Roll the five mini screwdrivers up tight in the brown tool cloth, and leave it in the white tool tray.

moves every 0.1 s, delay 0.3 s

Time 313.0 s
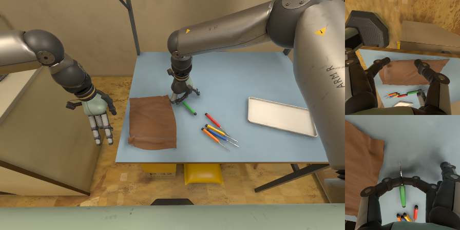C555 R511640369504600503579495561000t500491628i523585642m500505630r477587640e555531321 L441628333517598500499500600054t500536645i523399631m500464647r477398629e373538289

R496494491500519500500
R495497489500518500500
R494497488500518500500
R494498488500518500500
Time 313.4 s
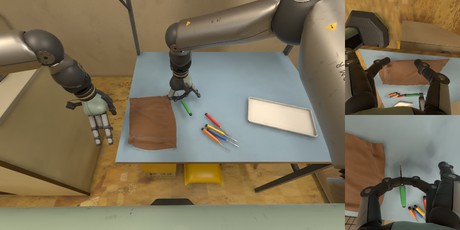C555 R509636367504600502592495540000t500491628i523583643m500505630r477583643e556529320 L441628333517598500499500600054t500536645i523399631m500464647r477398629e373538289

R494498488500519500500
R495498488500519500500
R495498488499518500500
R495498489499518500500
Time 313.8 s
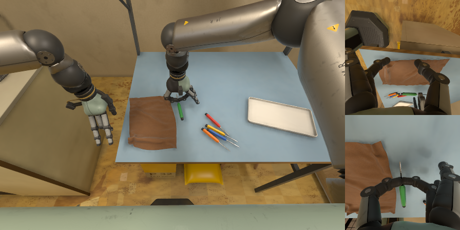C555 R506635363505600501599495513000t500491628i523583643m500505630r477583643e557530321 L441628333517598500499500600054t500536645i523399631m500464647r477398629e373538289

R495498489500518500500
R494498488500518500500
R495498488500518500500
R494497488500518500500
